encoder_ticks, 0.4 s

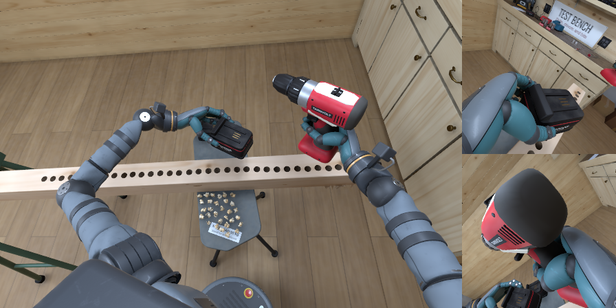R joints 110 12 -126 74 -117 -24 -45, 536 165 1199, -29 94 -18, 96 29 0, 0, tips 14 41 119, 17 55 122, 5 46 121, -11 51 120, -27 64 109. L joints -36 71 39 92 132 -49 4, 428 368 1072, 22 -84 -50, -97 -25 -1, 70, tips 17 -8 125, 21 -93 126, 4 -93 125, -13 -92 121, -29 -90 109. Torso joints 789. Camera 198 -4 1706, 27 41 -87, 72 -69 -10
3301,2185,614,2886,716,1775,1535,0,14,41,119,17,55,122,5,46,121,-11,51,120,-27,64,109,1635,2852,2489,3094,3550,1486,2091,70,17,-8,125,21,-93,126,4,-93,125,-13,-92,121,-29,-90,109,789

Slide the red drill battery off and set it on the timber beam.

3311,2185,609,2889,714,1777,1539,0,20,69,103,20,39,116,5,43,119,-11,49,120,-27,63,108,1804,2654,2442,3135,3325,1393,2148,54,20,-58,110,21,-68,125,4,-77,124,-12,-85,122,-27,-88,110,790
